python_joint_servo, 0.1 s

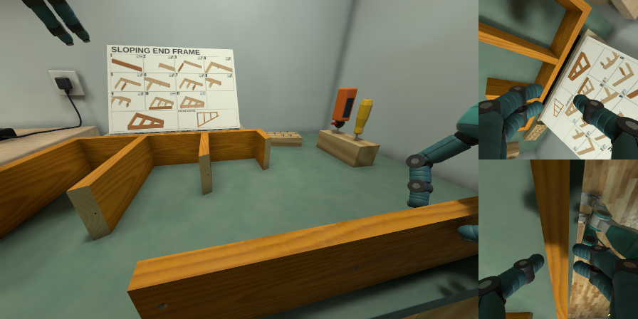R joints 120 91 -124 127 -68 47 29, 345 -248 96, -8 33 -94, -98 -21 1, 34, tips 0 -26 145, 12 25 146, -12 26 146. L joints 131 87 -98 115 -89 70 89, 523 273 321, 51 1 -86, 72 54 44, 36, tips 0 27 145, 12 -26 146, -12 -26 147. Torso joints 456. Base. Head 0 25. Camera 199 0 234, 91 0 -42, 0 -100 0
right.servo_j([2.086, 1.592, -2.165, 2.221, -1.180, 0.824, 0.500])
right.gripper.move(0.034)
right.move_thumb(0.000, -0.026, 0.145)
right.move_index(0.012, 0.025, 0.146)
right.move_middle(-0.012, 0.026, 0.146)
left.servo_j([2.289, 1.526, -1.711, 2.014, -1.559, 1.230, 1.550])
left.gripper.move(0.036)
left.move_thumb(0.000, 0.027, 0.145)
left.move_index(0.012, -0.026, 0.146)
left.move_middle(-0.012, -0.026, 0.147)
torso.move(0.456)
base.move(0.000, 0.000, 0.000)
head.move(0.000, 0.435)

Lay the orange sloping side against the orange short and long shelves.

right.servo_j([2.042, 1.546, -2.173, 2.219, -1.223, 0.759, 0.534])
right.gripper.move(0.027)
right.move_thumb(0.000, -0.019, 0.144)
right.move_index(0.012, 0.021, 0.145)
right.move_middle(-0.012, 0.022, 0.145)
left.move_thumb(0.000, 0.026, 0.145)
left.move_index(0.012, -0.026, 0.147)
left.move_middle(-0.012, -0.025, 0.146)
